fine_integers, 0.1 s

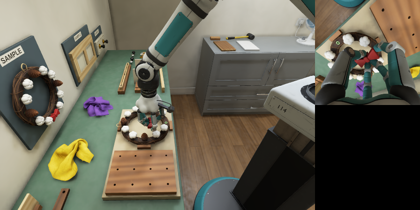R 485 -336 139, 1 0 -100, 93 -37 1, 12, tips 0 -18 146, 35 -11 146, 7 10 145, -6 9 146, -33 -10 145. Base. Camera 657 154 649, -31 -72 -62, -92 40 -1
48478,-33615,13927,25973,17649,115,1159,0,-1830,14589,3532,-1122,14592,666,980,14474,-621,937,14577,-3278,-1016,14547,0,0,0

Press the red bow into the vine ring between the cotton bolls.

43760,-36141,13881,25986,17657,28,10,0,-123,13565,1121,-375,13532,-334,-720,13174,580,-963,12977,-978,-615,13547,13,-13,0
